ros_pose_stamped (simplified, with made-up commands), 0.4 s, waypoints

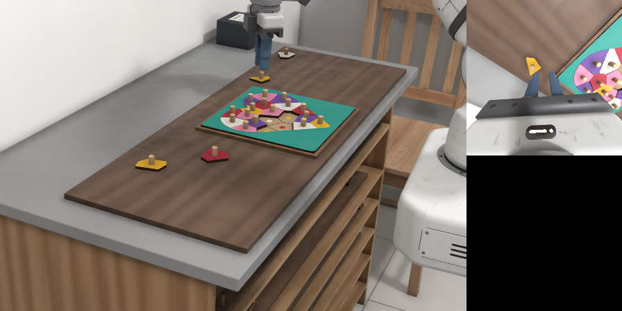R 590 -374 66, 0 0 -100, -66 75 0, 21. Camera 41 1165 617, 33 -84 -44, -92 -39 4
pose: {position: {x: 0.5899, y: -0.3741, z: 0.0659}, orientation: {x: 0.351, y: -0.936, z: 0.000, w: 0.000}}
gripper: {position: 0.0211}

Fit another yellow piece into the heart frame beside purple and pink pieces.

pose: {position: {x: 0.5987, y: -0.4008, z: 0.0602}, orientation: {x: 0.253, y: -0.968, z: 0.001, w: -0.001}}
